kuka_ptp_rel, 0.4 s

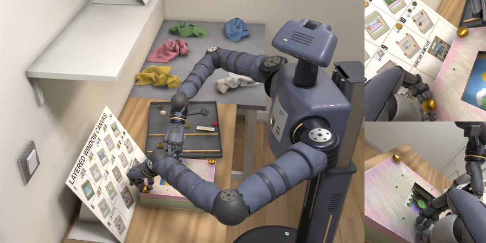R joints 70 59 -87 115 100 -33 -34, 453 -98 84, 8 25 -96, 24 93 26, 1, tips 15 40 123, 24 56 125, 6 56 126, -10 40 66, -21 39 60. L joints 82 31 -93 90 76 -47 12, 585 34 84, 0 0 -100, -63 78 0, 18, tips 15 -29 124, 23 -63 124, 6 -62 125, -10 -42 56, -22 -41 51. Torso joints 659. Base. Camera 554 1149 1165, -8 -81 -59, -99 11 -2

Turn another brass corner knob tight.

R: GRIP(16.7)
L: PTP_REL {A1 -3.57, A2 -4.02, A3 7.10, A4 -13.15, A5 23.63, A6 -10.22, A7 -46.10}
L: GRIP(3.3)
L: SET_thumb({thumb_x -0.9, thumb_y 0.8, thumb_z 0.6})
L: SET_index({index_x 0.1, index_y -0.2, index_z 0.9})
L: SET_middle({middle_x 1.0, middle_y -1.0, middle_z 0.5})
L: SET_ring({ring_x -0.3, ring_y -0.7, ring_z -0.9})
L: SET_little({little_x -0.4, little_y -0.8, little_z -0.9})
